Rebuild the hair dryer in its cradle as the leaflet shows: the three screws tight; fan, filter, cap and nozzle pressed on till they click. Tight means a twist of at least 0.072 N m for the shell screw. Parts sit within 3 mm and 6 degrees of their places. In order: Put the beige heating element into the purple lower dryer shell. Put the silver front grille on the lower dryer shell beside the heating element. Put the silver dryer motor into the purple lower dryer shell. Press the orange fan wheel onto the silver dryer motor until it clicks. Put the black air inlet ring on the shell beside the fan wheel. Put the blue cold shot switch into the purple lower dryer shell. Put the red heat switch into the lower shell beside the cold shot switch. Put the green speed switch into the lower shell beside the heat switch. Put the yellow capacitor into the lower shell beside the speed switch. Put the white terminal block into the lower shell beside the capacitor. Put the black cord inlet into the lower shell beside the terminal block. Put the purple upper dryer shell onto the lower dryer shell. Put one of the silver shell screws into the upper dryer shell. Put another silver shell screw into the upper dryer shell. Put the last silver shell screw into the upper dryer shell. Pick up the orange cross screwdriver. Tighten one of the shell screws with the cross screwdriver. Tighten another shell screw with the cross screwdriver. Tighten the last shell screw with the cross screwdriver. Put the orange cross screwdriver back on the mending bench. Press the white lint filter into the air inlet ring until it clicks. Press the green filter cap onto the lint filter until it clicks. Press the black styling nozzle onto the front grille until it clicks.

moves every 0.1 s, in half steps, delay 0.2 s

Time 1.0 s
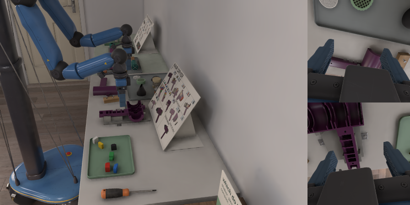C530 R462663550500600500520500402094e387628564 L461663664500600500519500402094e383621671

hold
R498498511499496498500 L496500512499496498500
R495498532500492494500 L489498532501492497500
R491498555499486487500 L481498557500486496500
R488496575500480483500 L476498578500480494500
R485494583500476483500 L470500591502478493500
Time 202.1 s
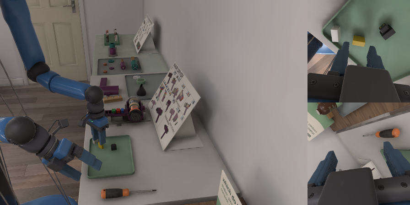C530 R453645406568572510428565524094e347620441 L442685497500600500574500433038e373618536

hold
hold
hold
hold
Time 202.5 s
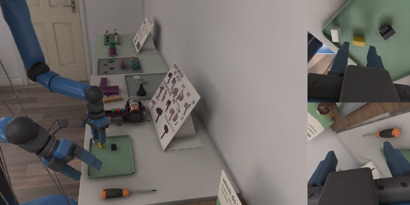C530 R453645406568572510428565524094e347620441 L442685497500600500574500433038e373618536

hold
hold
hold
hold
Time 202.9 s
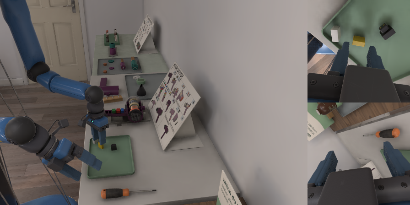C530 R453645406568572510428565524094e347620441 L442685497500600500574500433038e373618536

hold
hold
hold
hold
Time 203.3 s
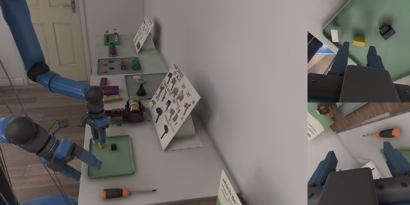C530 R453645406568572510428565524094e347620441 L442685497500600500574500433038e373618536

hold
hold
hold
hold
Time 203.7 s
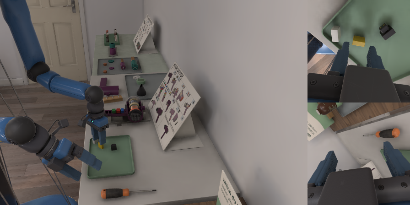C530 R453645406568572510428565524094e347620441 L442685497500600500574500433038e373618536

hold
hold
hold
hold
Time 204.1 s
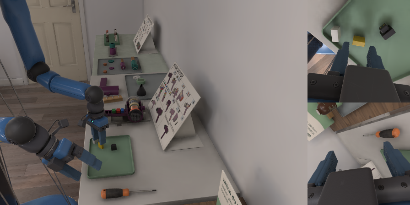C530 R453645406568572510428565524094e347620441 L442685497500600500574500433038e373618536

hold
hold
hold
hold
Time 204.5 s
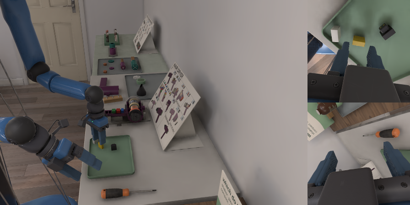C530 R453645406568572510428565524094e347620441 L442685497500600500574500433038e373618536

hold
hold
hold
hold
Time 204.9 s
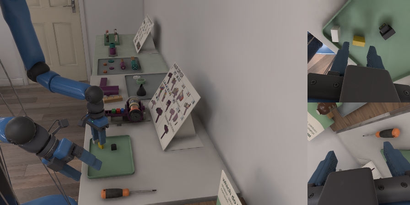C530 R453645406568572510428565524094e347620441 L442685497500600500574500433038e373618536

hold
hold
hold
hold
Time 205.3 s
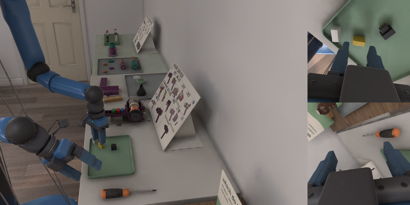C530 R453645406568572510428565524094e347620441 L442685497500600500574500433038e373618536

hold
hold
hold
hold
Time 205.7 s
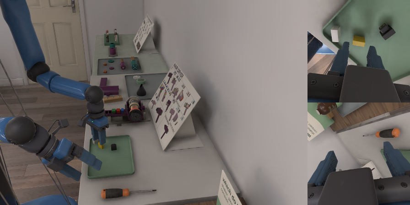C530 R453645406568572510428565524094e347620441 L442685497500600500574500433038e373618536

hold
hold
L500514500
L501528502
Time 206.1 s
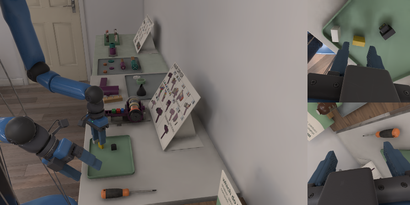C530 R453645406568572510428565524094e347620441 L442685497500600500574500433038e373618536

L501528502
L500520500
hold
L498502501
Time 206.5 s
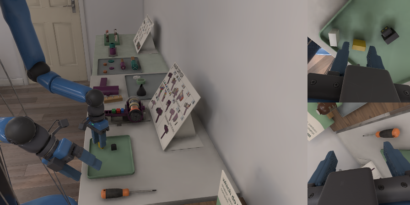C530 R453645406568572510428565524094e347620441 L442690497500600500574500433038e373618536

hold
hold
hold
hold
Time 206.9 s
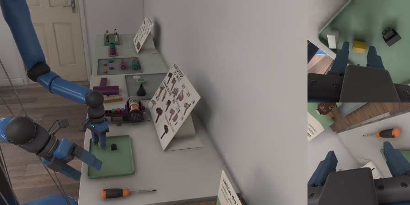C530 R453645406568572510428565524094e347620441 L442691497500600500574500433038e373618536

hold
hold
hold
hold
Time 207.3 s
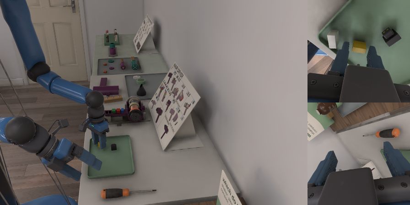C530 R453645406568572510428565524094e347620441 L442691497500600500574500433038e373618536

hold
hold
hold
hold
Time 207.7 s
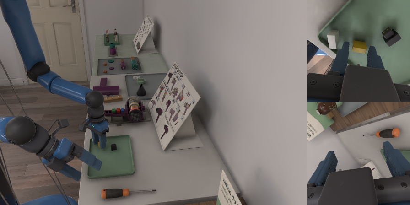C530 R453645406568572510428565524094e347620441 L442691497500600500574500433038e373618536

hold
hold
hold
hold
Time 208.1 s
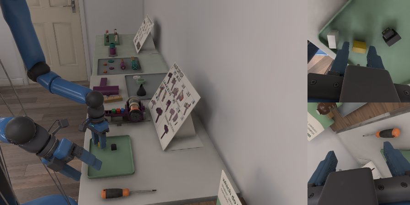C530 R453645406568572510428565524094e347620441 L442691497500600500574500433038e373618536

L500500500500500500462
hold
hold
hold
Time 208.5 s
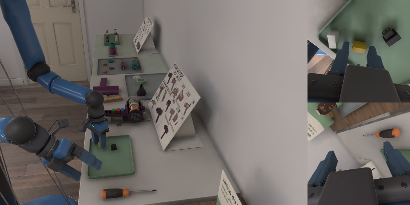C530 R453645406568572510428565524094e347620441 L442691497500600500574500433038e373618536

hold
hold
L500490500
L501468502
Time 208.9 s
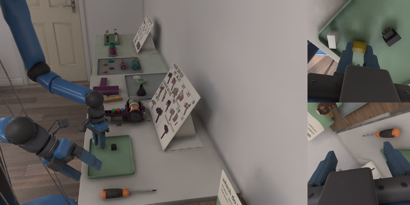C530 R453645406568572510428565524094e347620441 L442691497500600500574500433025e373618536

L499448513500504500500
L500434539500514500500
L501434564501522502500
L504448588501530502500
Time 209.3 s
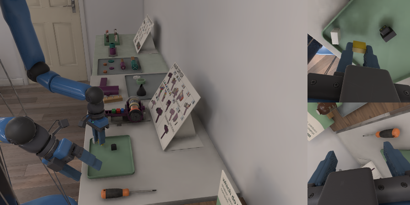C530 R453645406568572510428565524094e347620441 L442683499500600500572499431025e371619538

L503464604502536499500
L504476612502538499500
L505486614503538501500
L505494614502540499500
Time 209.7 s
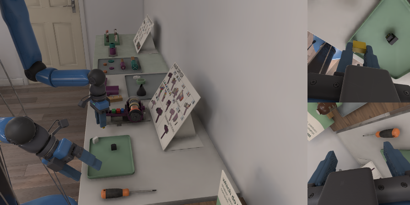C530 R453645406569572510428565524094e347620441 L443672519500600499554499416025e366620543

L504506612502540499500
L504520606502536499500
L504528593503530501500
L502528568503524501500
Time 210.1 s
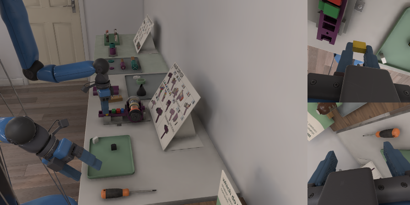C530 R453645406569572510428565524094e347620441 L444672543500600499528499404025e364620546

L501522542502516499500
L501512519
hold
hold
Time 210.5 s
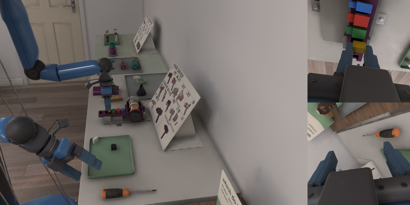C530 R453645406568572510428565524094e347620441 L444677556500600500513500401025e364620547

hold
hold
hold
hold
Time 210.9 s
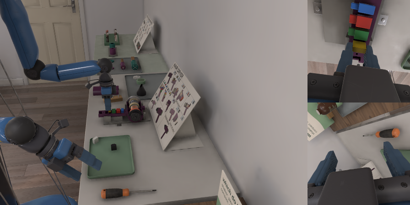C530 R453645406568572510428565524094e347620441 L444677556500600500513500401025e364620547

hold
hold
hold
hold
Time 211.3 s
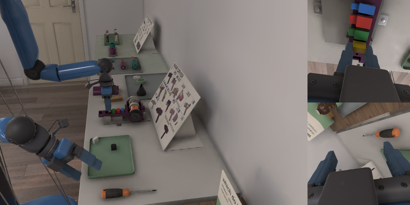C530 R453645406568572510428565524094e347620441 L444677556500600500513500401025e364620547

hold
hold
hold
hold
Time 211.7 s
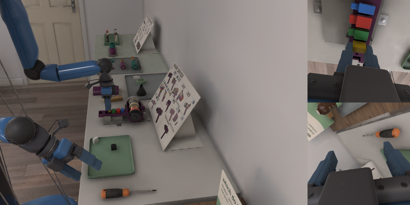C530 R453645406568572510428565524094e347620441 L444677556500600500513500401025e364620547

hold
hold
hold
hold
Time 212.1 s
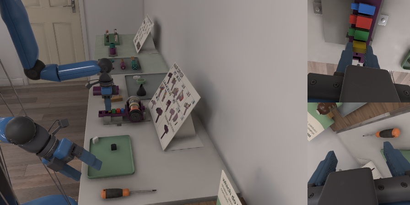C530 R453645406568572510428565524094e347620441 L444677556500600500513500401025e364620547

hold
hold
hold
hold
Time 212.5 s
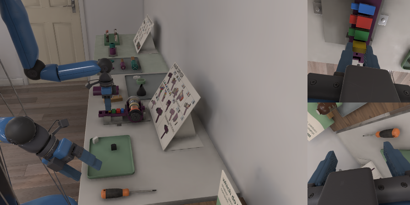C530 R453645406568572510428565524094e347620441 L444677556500600500513500401025e364620547

hold
hold
hold
hold
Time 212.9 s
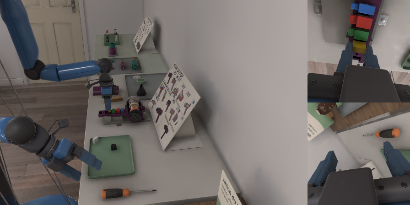C530 R453645406568572510428565524094e347620441 L444677556500600500513500401025e364620547

hold
hold
hold
hold
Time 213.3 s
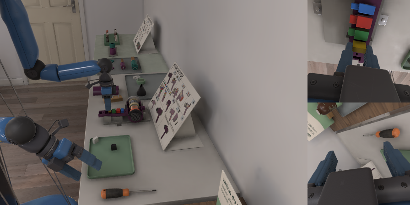C530 R453645406568572510428565524094e347620441 L444677556500600500513500401025e364620547

hold
hold
hold
hold
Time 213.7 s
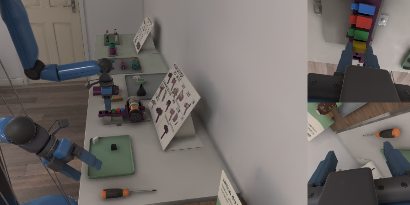C530 R453645406568572510428565524094e347620441 L444677556500600500513500401025e364620547

hold
hold
hold
hold
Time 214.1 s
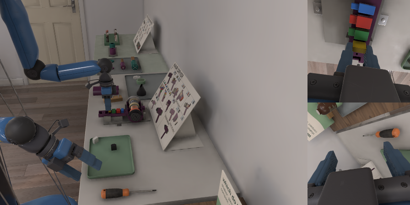C530 R453645406568572510428565524094e347620441 L444677556500600500513500401025e364620547

hold
L500500500
L500504500
L500508500
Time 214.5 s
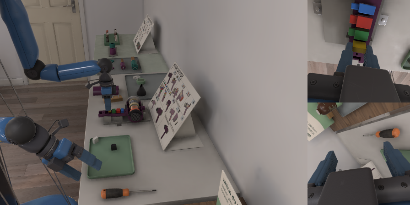C530 R453645406568572510428565524094e347620441 L444677556500600500513500401025e364620547

L500510500
L500508500
L500508500
L500510500
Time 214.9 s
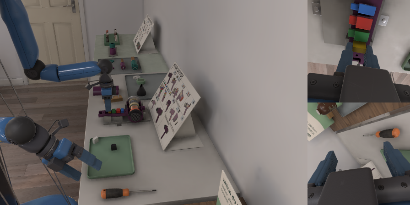C530 R453645406568572510428565524094e347620441 L444679556500600500513500401025e365620547

L500510500
L500508500
L500508500
L500508500
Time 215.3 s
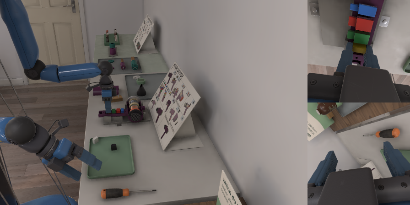C530 R453645406568572510428565524094e347620441 L444681556500600500513500401025e365620547

hold
L500502500
hold
hold
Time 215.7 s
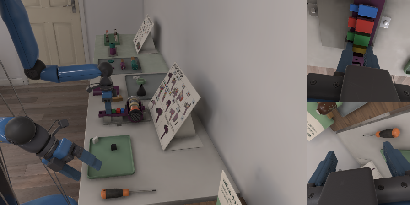C530 R453645406569572510428565524094e347620441 L444683556500600500513500401025e365620547

L500502500500500500515
L500502500500500500513
hold
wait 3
L500490500
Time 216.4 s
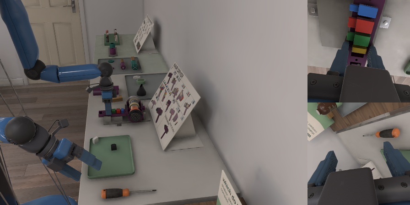C530 R453645406568572510428565524094e347620441 L444683556500600500513500401038e365620547

L499468498
L495456482500508500500
L487464445500524500500
L480482414500538500500
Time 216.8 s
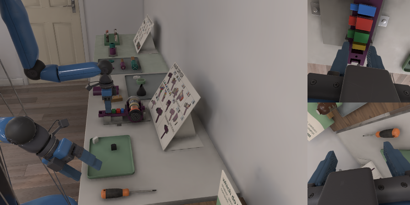C530 R453645406568572510428565524094e347620441 L444677555500600500510500401038e364620547

L477500400500544500500
L477512395500546500500
L476520393498546501500
L476528398498544501500
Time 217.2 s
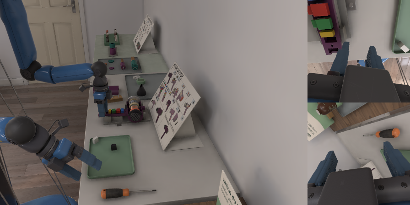C530 R453645406568572510428565524094e347620441 L439676534501600501479501402038e360620545

L479532405498542501500
L484532418498536501500
L488528440498526501500
L492520462498516501500
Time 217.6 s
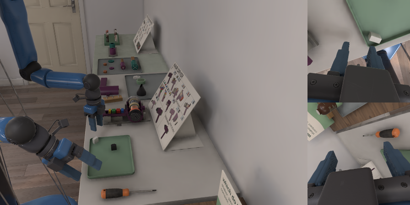C530 R453645406568572510428565524094e347620441 L435682513500600501450501413038e361620544

L495510482
L499502496500502500500
hold
L500500500
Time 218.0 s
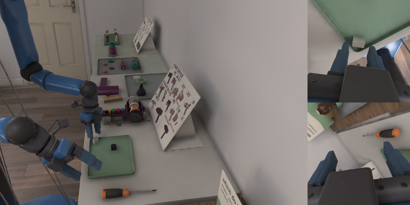C530 R453645406568572510428565524094e347620441 L434685508500600500444500417038e362620543

hold
hold
hold
hold
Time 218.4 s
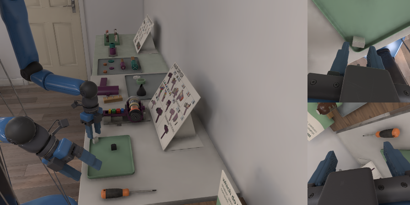C530 R453645406568572510428565524094e347620441 L434685508500600500444500417038e362620543

hold
hold
hold
hold
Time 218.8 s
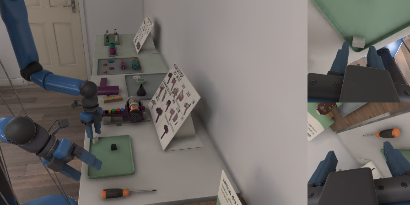C530 R453645406568572510428565524094e347620441 L434685508500600500444500417038e362620543

hold
hold
hold
hold
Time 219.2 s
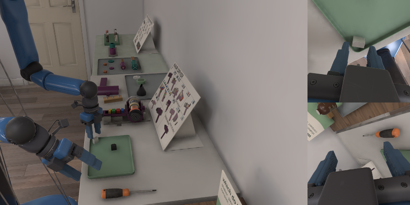C530 R453645406568572510428565524094e347620441 L434685508500600500444500417038e362620543

hold
hold
hold
hold
